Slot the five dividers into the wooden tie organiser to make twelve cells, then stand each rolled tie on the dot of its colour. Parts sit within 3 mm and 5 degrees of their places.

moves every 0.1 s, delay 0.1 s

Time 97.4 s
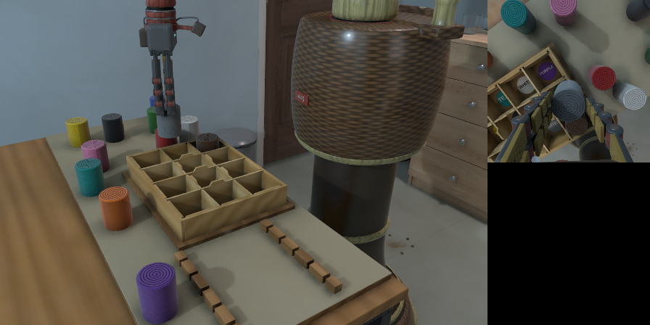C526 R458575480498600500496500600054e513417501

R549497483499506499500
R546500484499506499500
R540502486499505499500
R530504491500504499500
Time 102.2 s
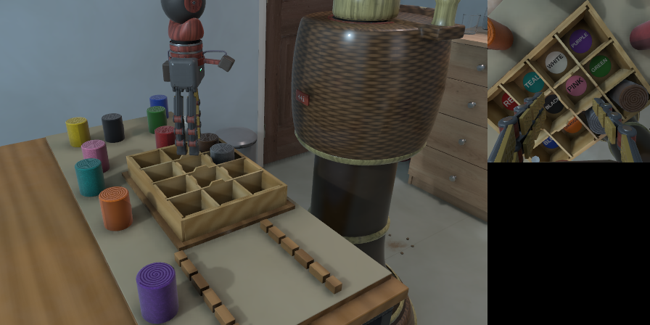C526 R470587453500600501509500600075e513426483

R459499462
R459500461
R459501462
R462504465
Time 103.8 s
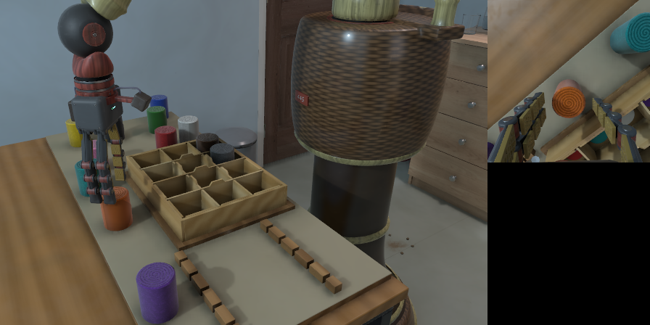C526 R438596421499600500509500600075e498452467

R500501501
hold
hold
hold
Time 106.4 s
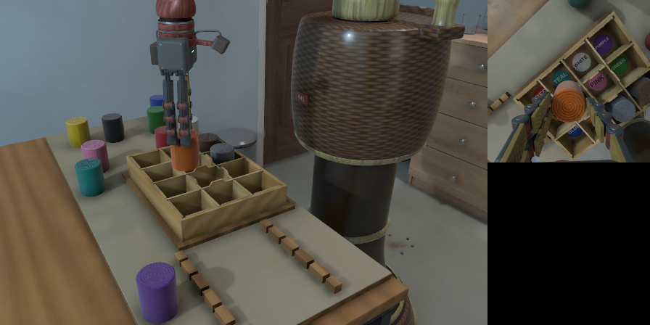C526 R473575441499600499509501600054e519420480

R548498527
R544500525
R537502521
R525505514
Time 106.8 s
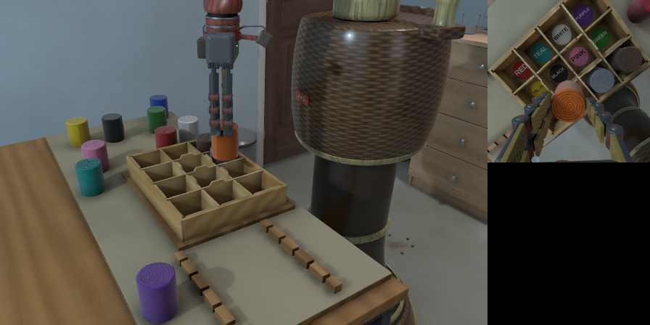C526 R492575452499600499509501600054e529413485

R514506508
R506503504
hold
hold
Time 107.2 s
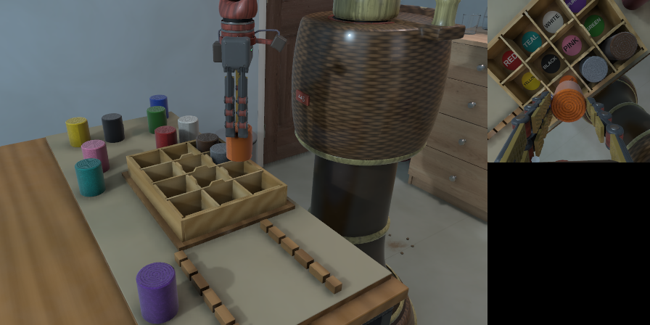C526 R498577454499600500509500600054e531413485

hold
R500502501
R500508501
R500517501
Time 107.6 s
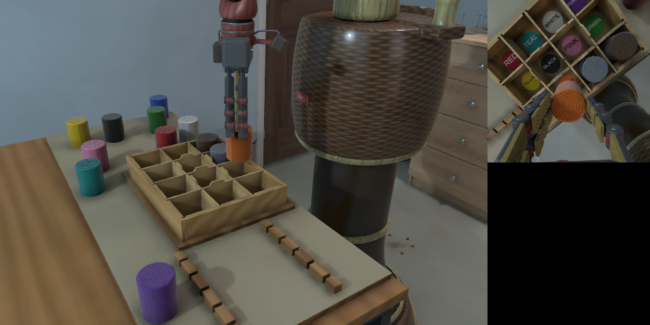C526 R498578454500600500509500600054e531413485

R500524501
R501529501
R501529501
R501524502
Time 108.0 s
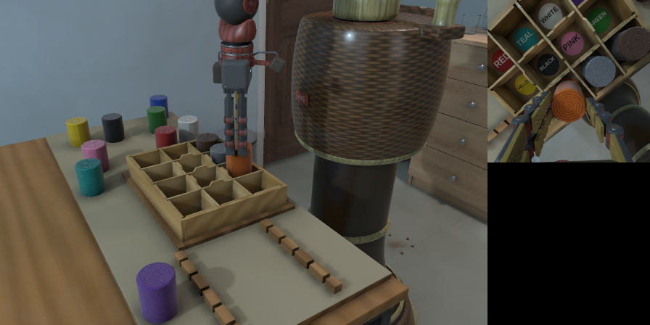C526 R497589454500600500509500600054e526421481

R501518502
R500510501
R500505501
hold
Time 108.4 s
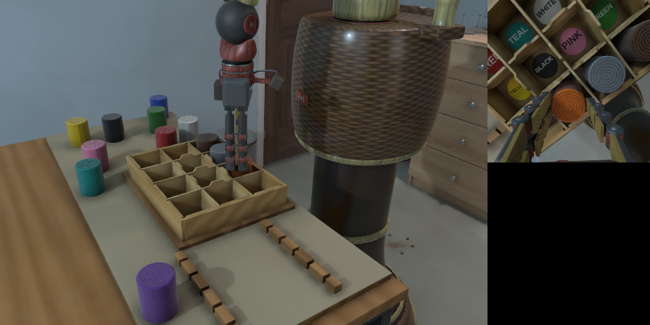C526 R497596454500600500509500600054e522427478

hold
R501500502500500500520
hold
hold
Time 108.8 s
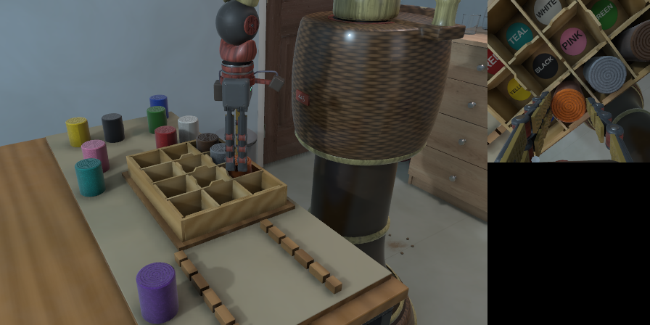C526 R497596454499600500509500600055e522428477

hold
hold
hold
hold
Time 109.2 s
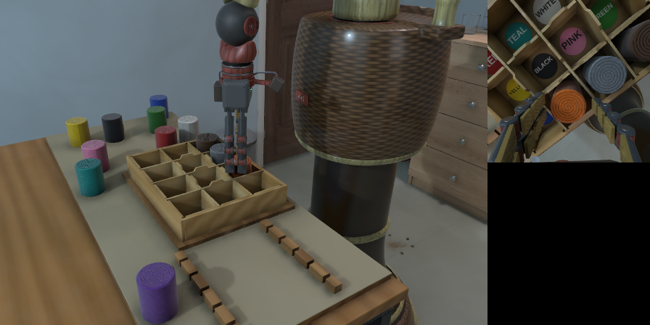C526 R497597454500600500509500600075e522428477

hold
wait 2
R500493502
R498487504
R493481513
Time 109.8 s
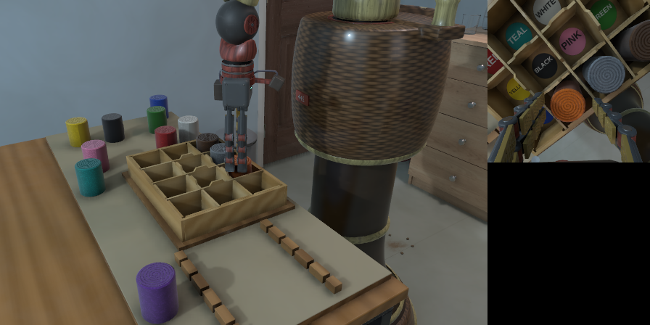C526 R497595455499600500509500600075e522428478

R488479524
R481483536
R477491545
R475496549
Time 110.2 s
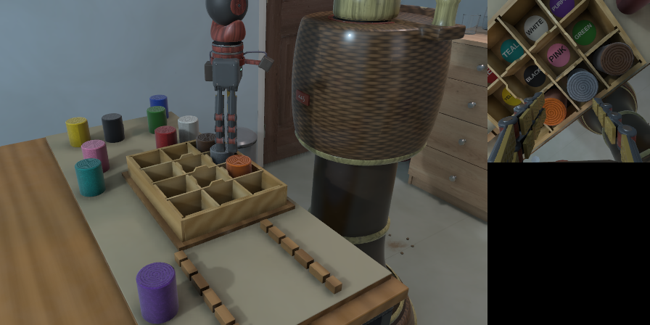C526 R491589466499600499509501600075e522421486

R475499549
R475499548
R475499548
R474499549
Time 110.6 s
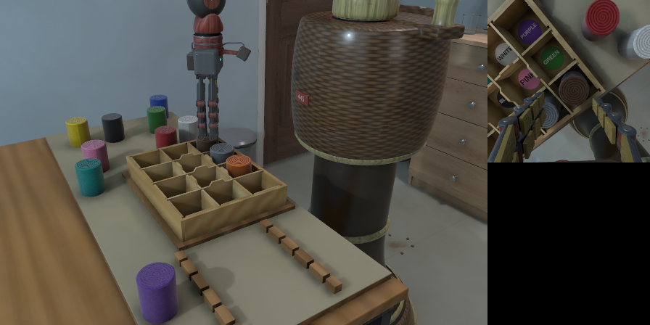C526 R479588485500600499509501600075e514421499

R474499550
R474499549
R474499548
R475499548
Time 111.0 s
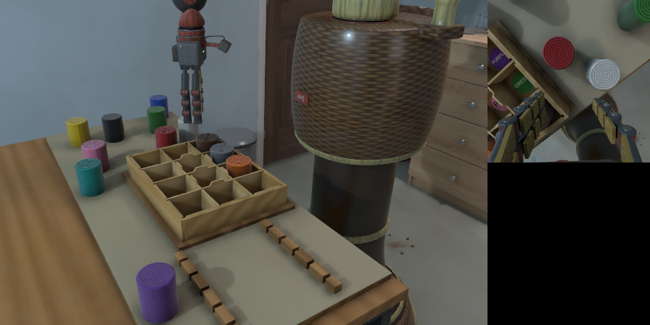C526 R468588505500600499509501600075e508422512

R474499548
R474499549
R474499548
R474499548
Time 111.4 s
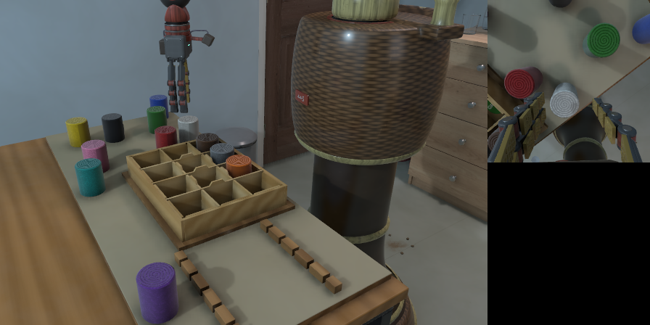C526 R456588525500600499509501600075e503424525

R474499547
R474499547
R474499547
R475499547
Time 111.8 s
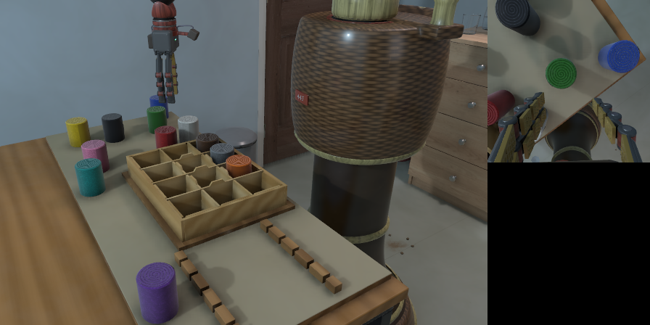C526 R445589545500600499509501600075e499428537

R476499546
R478501542
R481503536
R488505524
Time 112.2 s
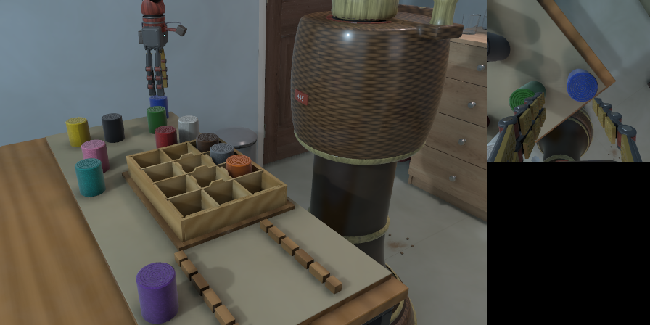C526 R434589563500600499509501600075e494434547

R493505512
R498502504
hold
hold
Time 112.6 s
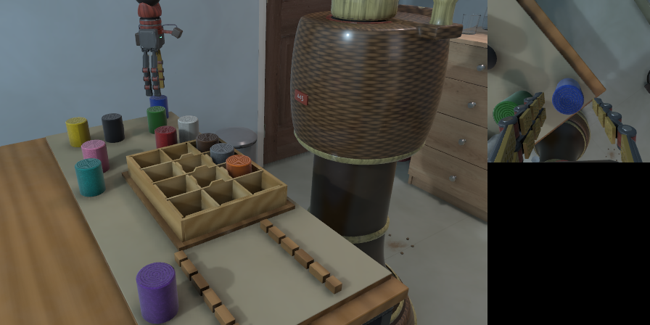C526 R431592569500600500509500600075e492438551

hold
hold
hold
R502499498
hold
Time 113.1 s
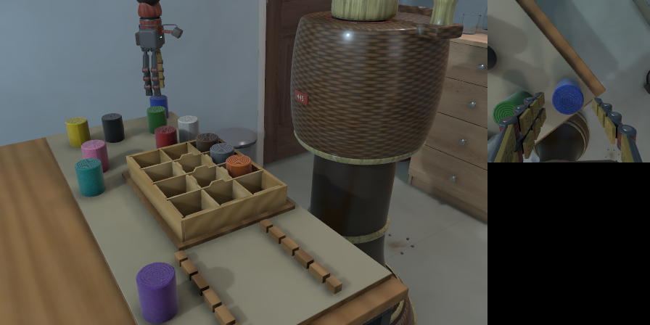C526 R431592569499600500509500600075e492438551

R502498498
hold
hold
hold
R501504500
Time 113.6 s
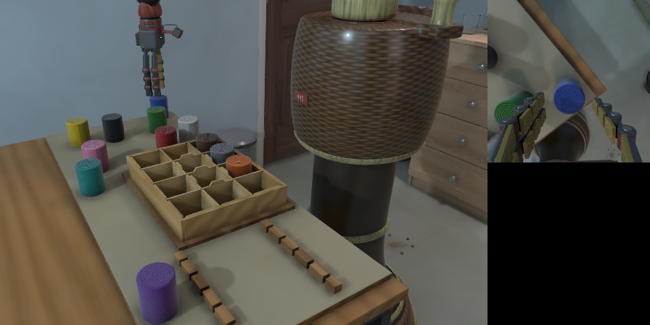C526 R431592568499600500509500600075e492438551

R501510500
R502514500
R501512500
R501507500
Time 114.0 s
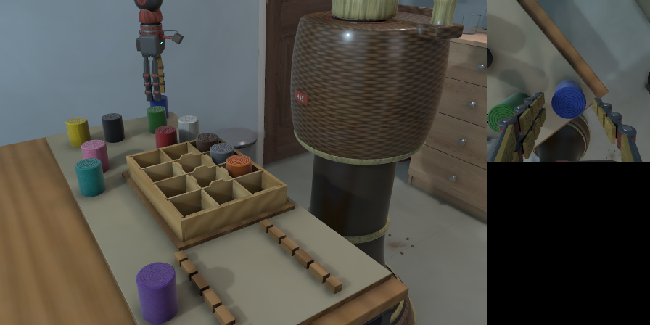C526 R431596568500600500509500600075e491441552

hold
hold
R502498499
hold
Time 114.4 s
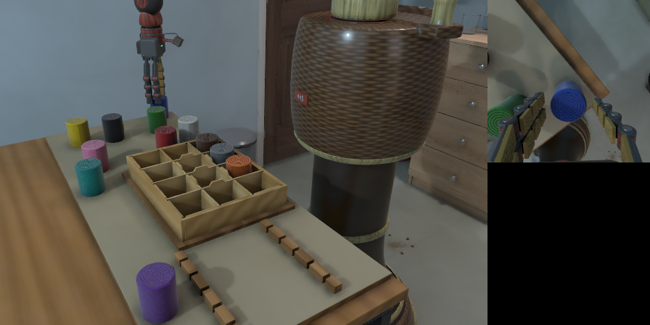C526 R431598568500600500509500600075e490443552

hold
R501498500500500500476
hold
hold
hold
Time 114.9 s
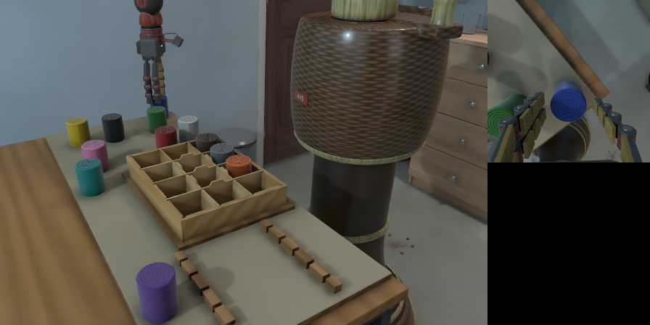C526 R431598568500600500509500600075e490443552

hold
hold
hold
hold
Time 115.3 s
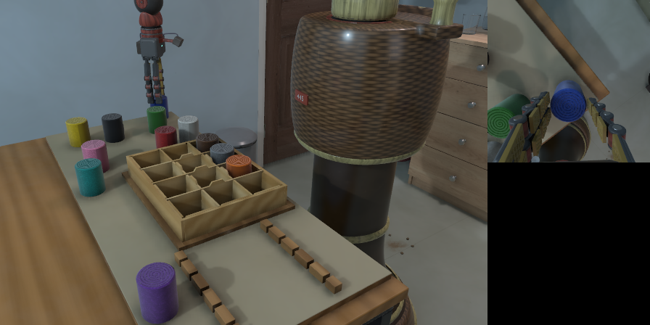C526 R431598568500600500509500600055e490443552

hold
hold
R501495499500500500495
R502490499
R503479497
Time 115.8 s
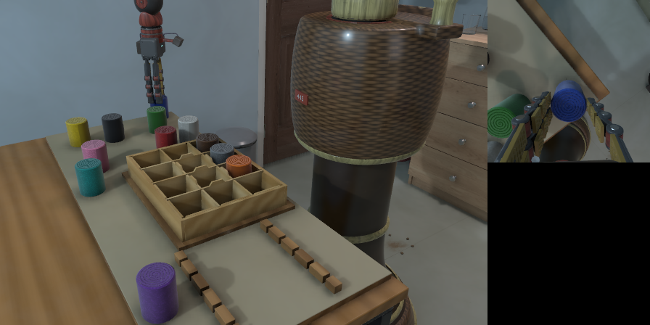C526 R431598568500600500509500600054e490442552

R504467494
R508460486
R516459475
R522465464
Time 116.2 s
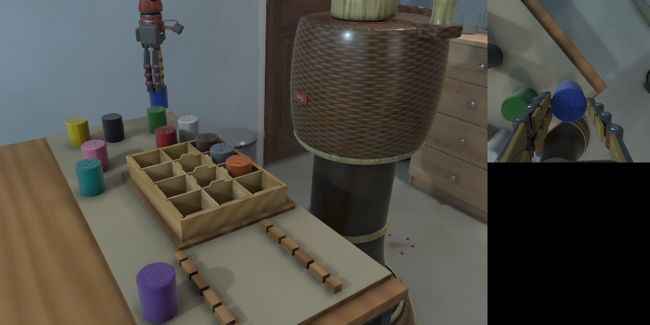C526 R432586566499600500509500600054e495433549

R524473457
R526483454
R527490452
R528495451
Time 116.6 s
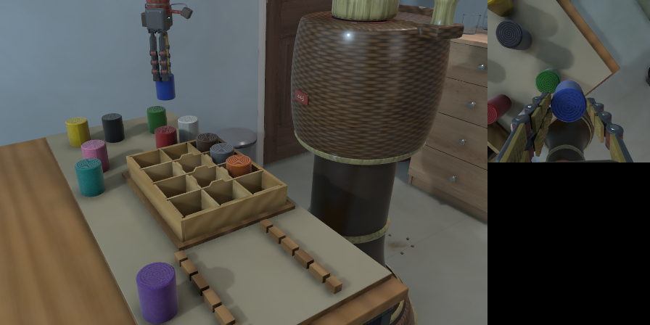C526 R442575549499600501509499600054e504420539

R529496451
R529498451
R529499451
R529499450
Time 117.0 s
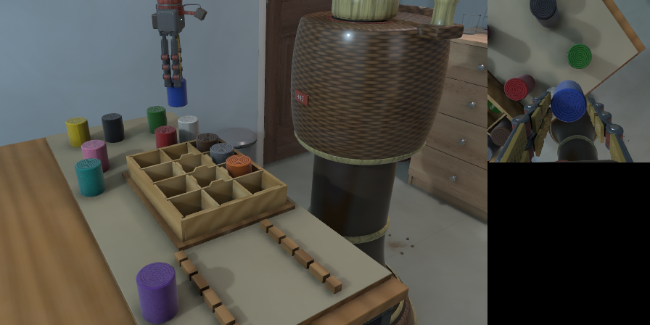C526 R454574529499600501509499600054e510415528

R529499450
R528498451
R528499451
R528499451
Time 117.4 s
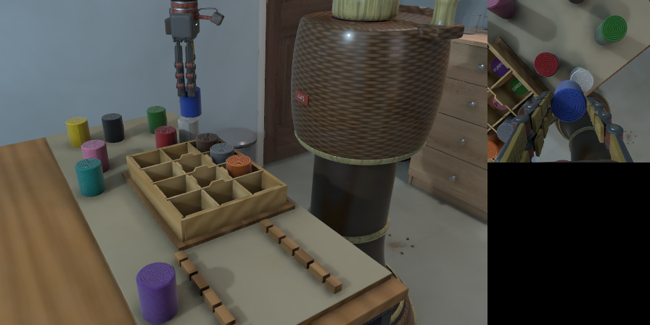C526 R466574509499600501509499600054e516412517

R529499451
R528498451
R528499451
R527499451
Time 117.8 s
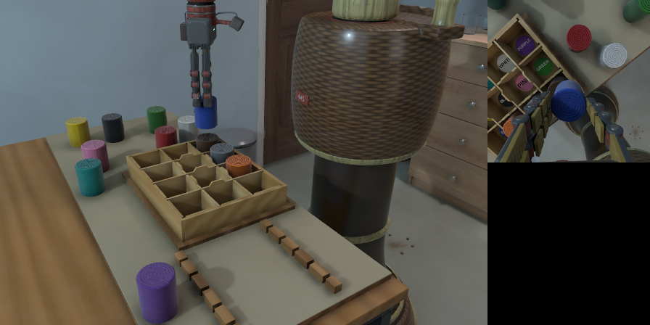C526 R478574489499600501509499600054e522410505

R528499451
R528499451
R528499452
R527499452
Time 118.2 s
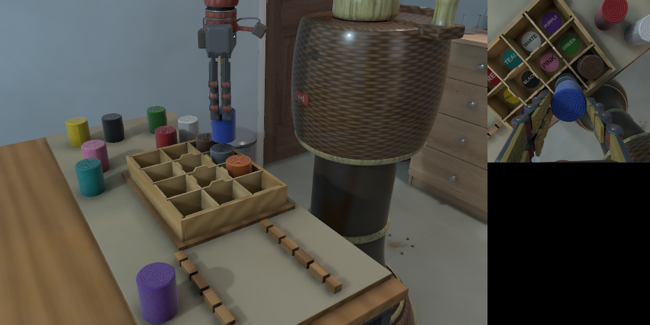C526 R490574468499600501509499600054e528410494

R527499452
R526501454
R524503458
R518504468
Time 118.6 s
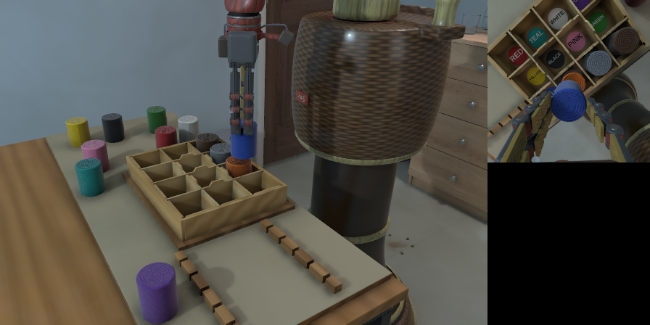C526 R502574448499600501509499600054e535411482

R511505480
R506504491
R503502498499500500500
R501499500
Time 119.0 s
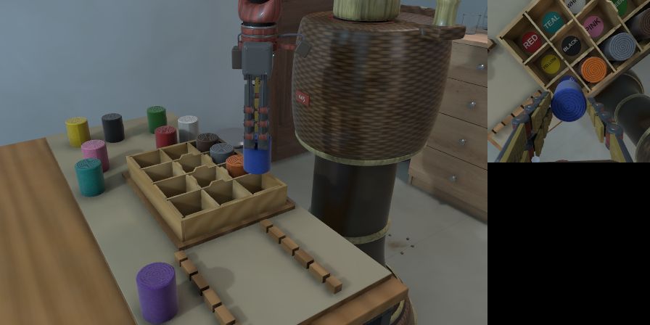C526 R507577439500600500509500600054e537413476

hold
hold
hold
hold
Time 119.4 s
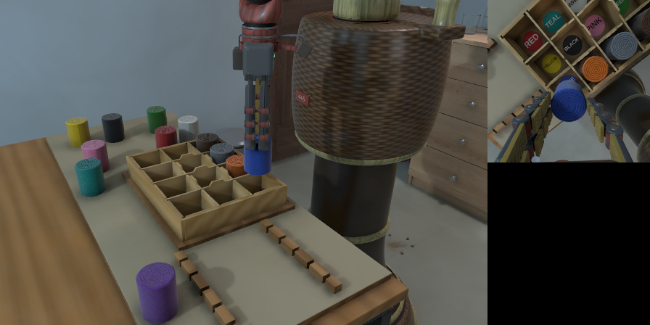C526 R508577438499600500509500600054e537414476

R499499503
hold
hold
hold
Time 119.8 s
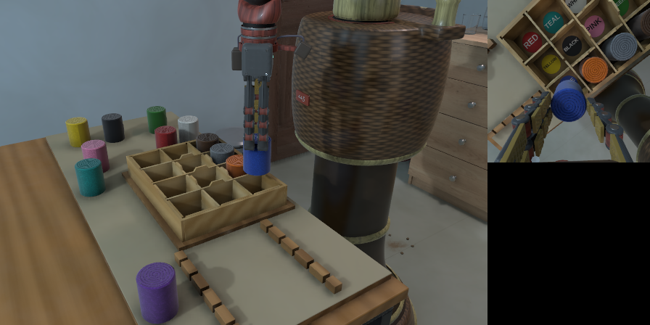C526 R507577439500600500509500600054e536414476

hold
R501502501
R501507501
R501516501
R501524501
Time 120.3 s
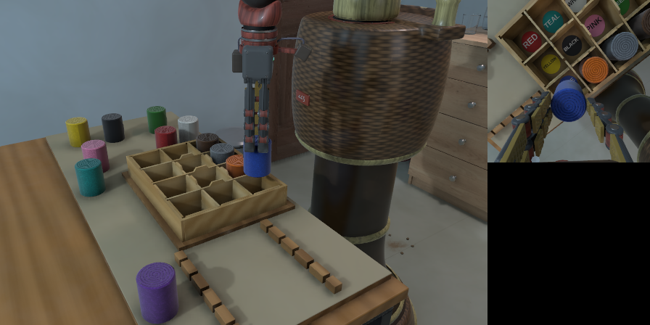C526 R507579439500600500509500600054e536415475

R501529502
R500529501
R501524502
R501517502
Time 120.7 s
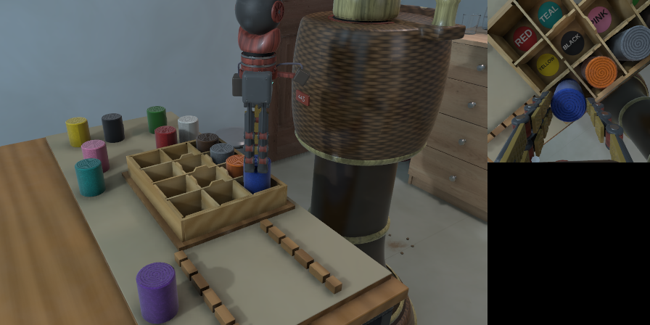C526 R507591439500600500509500600054e531424470

R501510501
R501505501
hold
R500499502
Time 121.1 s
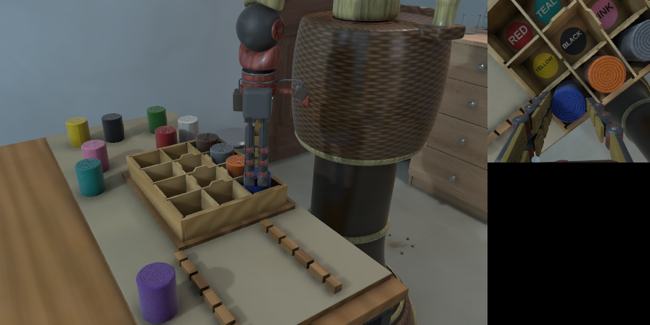C526 R507597439500600500509500600054e529428467

hold
hold
R501499501500500500520
hold
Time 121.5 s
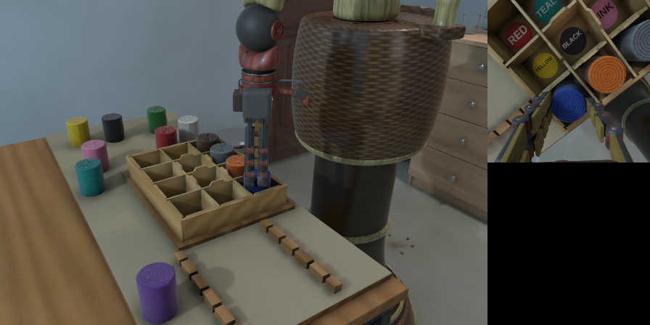C526 R507597439500600500509500600054e529429467

hold
hold
hold
hold
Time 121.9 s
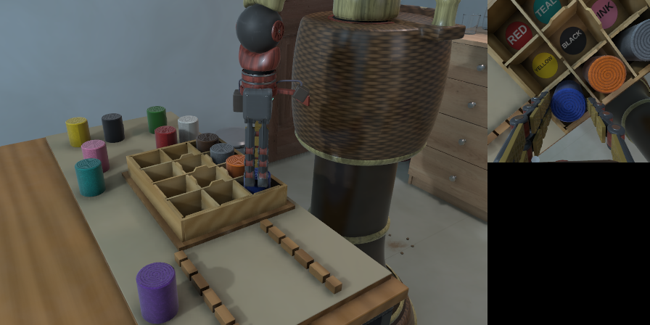C526 R508597439500600500509500600060e529429467

hold
hold
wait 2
R500493501
R500487502
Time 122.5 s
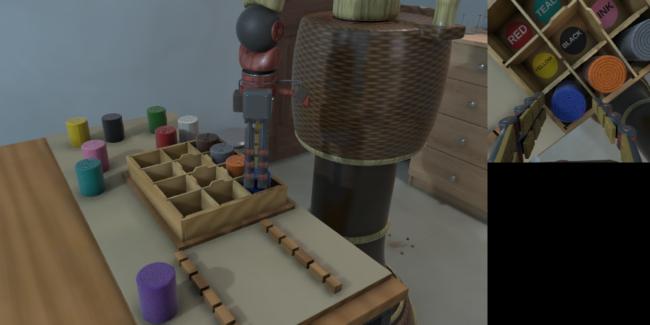C526 R508597439500600500509500600074e529429467

R498480504
R495477510
R487482520
R480492531
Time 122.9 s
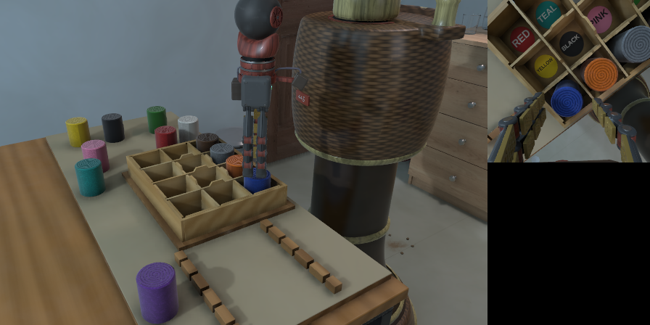C526 R506590440500600500509500600074e531423471

R474498540
R470499544
R469498546
R470499547
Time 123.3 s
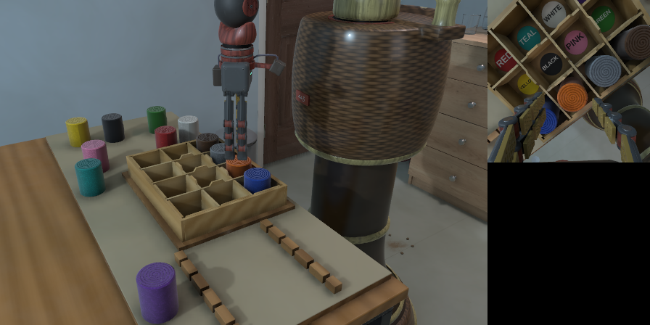C526 R496588455500600499509501600074e524421481

R471499547
R470499547
R469498547
R469498547
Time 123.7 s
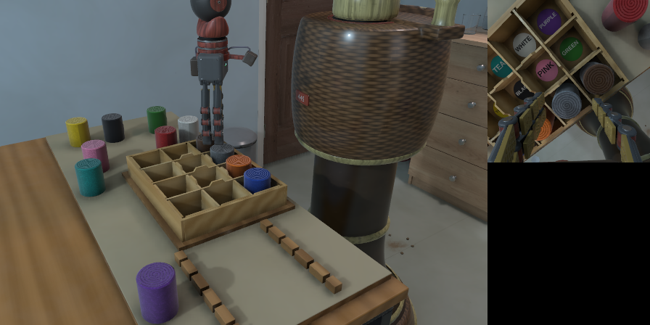C526 R483588474500600499509501600074e515421493

R469499546
R469499546
R470499547
R470499547
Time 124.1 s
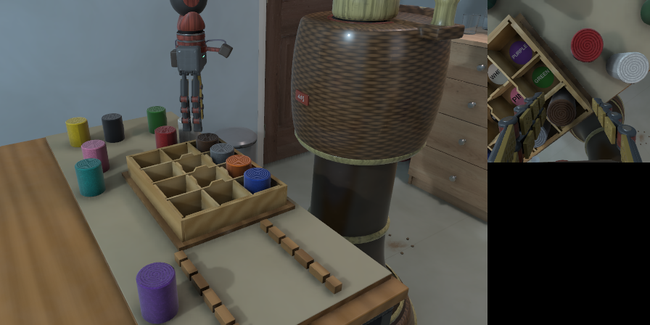C526 R469588492500600499509501600074e508422506

R470499547
R469499546
R469498546
R470498546
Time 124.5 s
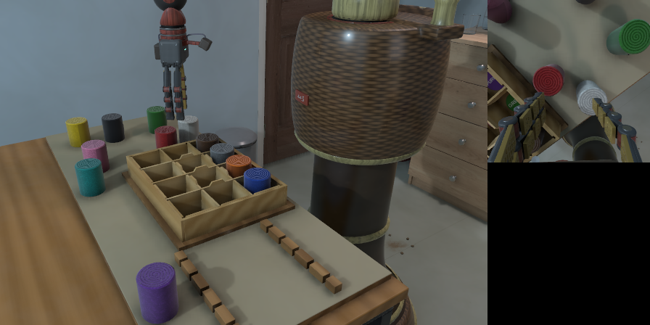C526 R456588512500600499509501600074e502425518

R470499546
R470499545
R473500540
R478502534
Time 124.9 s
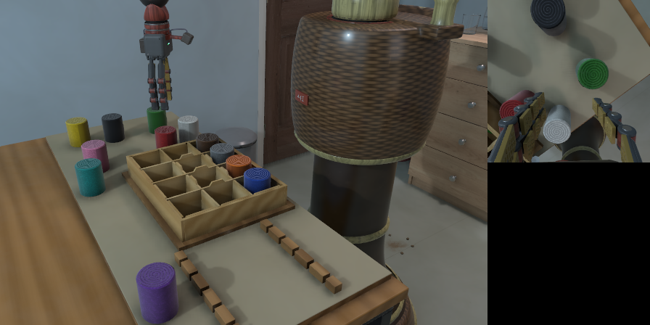C526 R442588531500600499509501600074e496429530

R485505522
R493506511
R498504503
hold
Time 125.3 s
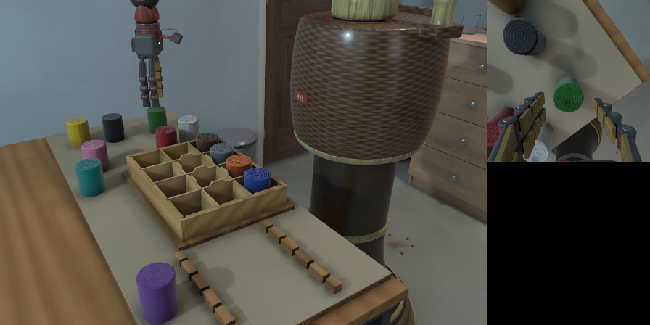C526 R435591541500600499509501600074e492434536

hold
hold
hold
hold
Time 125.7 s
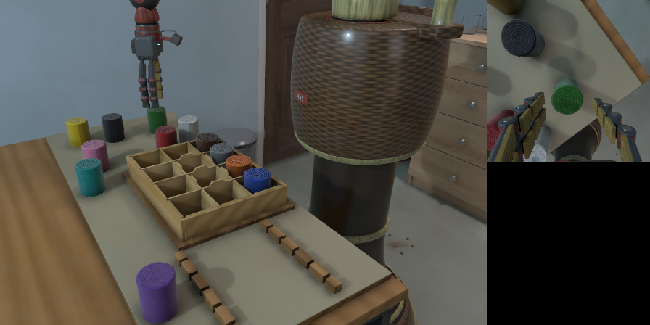C526 R435591541500600500509500600074e492434536

R502498499
R502498498
hold
hold
hold
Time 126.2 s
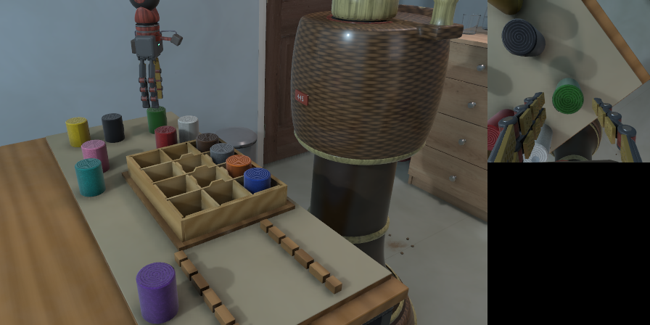C526 R435591541500600500509500600074e492434535

R502504499
R502510499
R502514499
R500512500
R501507500
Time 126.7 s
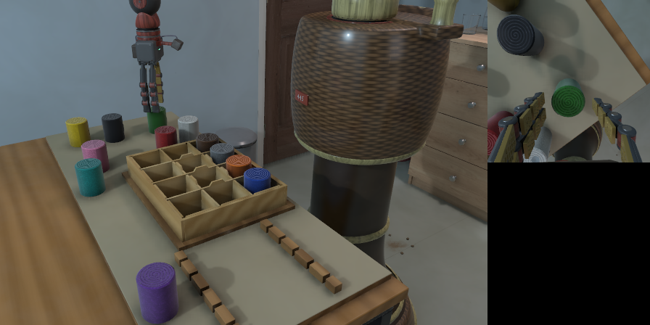C526 R435595541500600500509500600074e491437535

hold
hold
R502498499
R501498499500500500477
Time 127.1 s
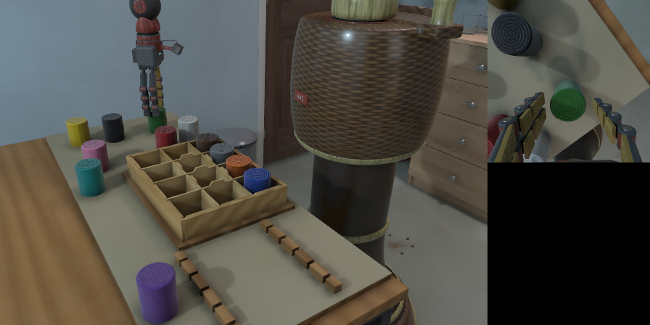C526 R435598541500600500509500600074e490438536

hold
hold
hold
hold
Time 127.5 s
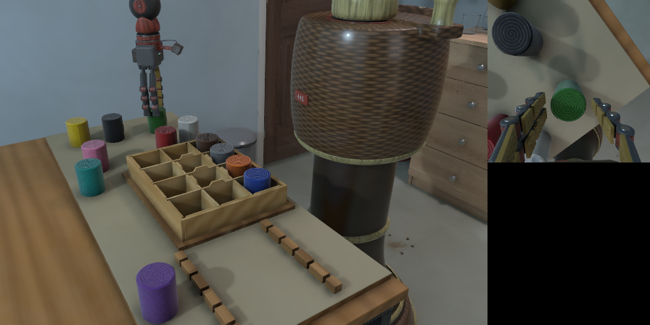C526 R435598540500600500509500600069e490439536

hold
hold
hold
R501498500500500500495
R501493500
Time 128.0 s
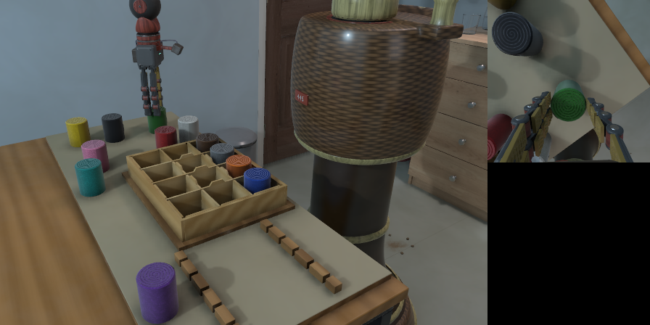C526 R435598541500600500509500600055e490438536

R502485498
R503473494
R506463487
R511461475
